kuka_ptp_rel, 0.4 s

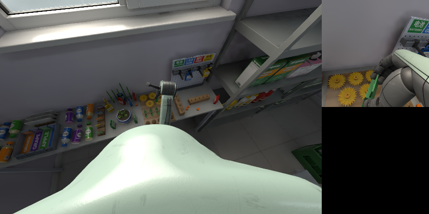R joints 15 10 128 9 -102 25, 572 -55 1045, 9 34 -94, 89 -45 -9, 48, tips 19 22 149, 31 89 150, 8 88 150, -14 49 78. Torso joints 716. Base. Camera 96 -10 1679, 50 -7 -87, -14 -99 0

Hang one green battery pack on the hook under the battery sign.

PTP_REL {A1 5.95, A2 2.14, A3 -5.00, A4 -10.59, A5 3.57, A6 13.84}
GRIP(45.4)
SET_ring({ring_x 0.0, ring_y -1.0, ring_z 1.5})
